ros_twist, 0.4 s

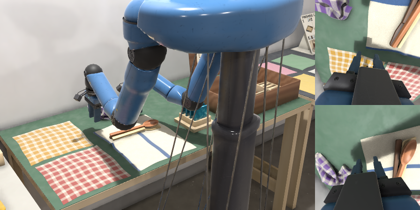R 533 -187 858, 8 -5 -100, -97 22 -8, 35. L 579 42 887, 10 -2 -99, -97 22 -11, 38. Base. Camera -681 1035 1678, 60 -68 -42, -75 -66 -1

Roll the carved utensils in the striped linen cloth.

right_twist: {linear: {x: -0.003, y: -0.020, z: -0.003}, angular: {x: 0.07, y: 0.04, z: 0.00}}
right_gripper: {position: 0.035}
left_twist: {linear: {x: -0.008, y: -0.110, z: -0.060}, angular: {x: 0.04, y: 0.11, z: 0.00}}
left_gripper: {position: 0.035}
cmd_vel: {linear: {x: 0.000, y: 0.000}, angular: {z: 0.000}}
